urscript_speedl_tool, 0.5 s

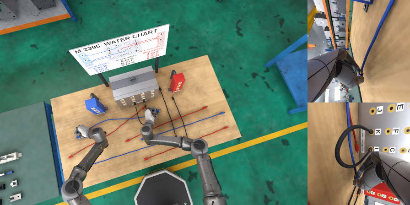R 29 1321 264, 65 64 41, -54 0 84, 3, tips 16 36 135, 17 62 136, 7 49 68, -11 47 60. L -529 1320 81, -61 65 -46, 60 0 -80, 2, tips 17 -38 134, 18 -64 136, 7 -48 68, -11 -47 60. Base. Camera 1350, 1 97 24, 100 -1 0

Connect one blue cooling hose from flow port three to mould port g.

speedl(in_tool([0.017, -0.097, -0.021, -0.19, 0.00, -0.17]), a=5) # right
rq_move(255) # right
set_thumb([0.001, 0.004, -0.003]) # right
set_index([0.000, -0.003, -0.001]) # right
set_middle([0.000, 0.000, 0.000]) # right
set_ring([0.000, 0.000, 0.000]) # right
speedl(in_tool([-0.022, 0.094, 0.026, 0.20, -0.01, 0.17]), a=5) # left
rq_move(255) # left
set_thumb([0.001, -0.005, -0.002]) # left
set_index([0.001, 0.004, -0.003]) # left
set_middle([0.000, 0.000, 0.000]) # left
set_ring([0.000, 0.000, 0.000]) # left
set_base([0.000, 0.000, 0.000])
